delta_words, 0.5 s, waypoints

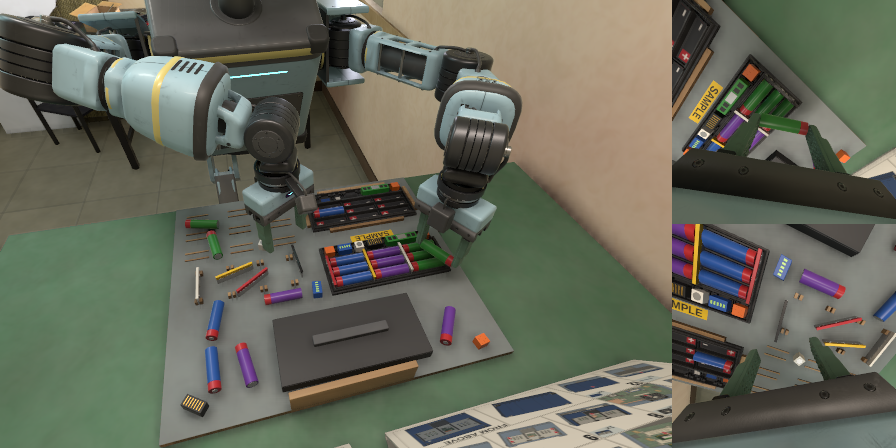R -80 471 446, 1 100 0, -66 1 -75, 69. L 196 471 418, 0 100 -1, 70 -1 -72, 64. Base. Camera 546, 2 71 71, 100 -3 0

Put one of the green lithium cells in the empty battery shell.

R left 84 down 6 near 120 ccw 36 L left 30 away 92 cw 62 close 2
